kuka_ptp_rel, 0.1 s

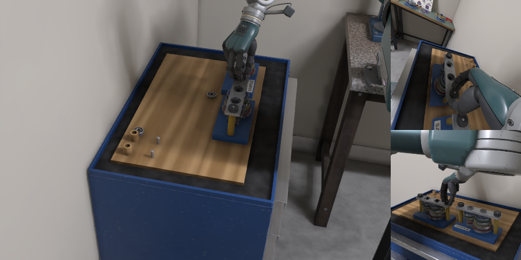R joints 81 79 -97 115 112 -46 -38, 418 -205 122, -10 11 -99, 47 88 5, 30, tips 14 25 124, 24 70 126, 6 69 125, -10 42 57, -22 42 52. Torso joints 862. Base. Camera 333 950 831, 14 -77 -62, -98 -21 3

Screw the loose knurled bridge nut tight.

PTP_REL {A1 -0.30, A2 -3.52, A3 1.10, A4 -4.08, A5 2.78, A6 -7.11, A7 -7.96}
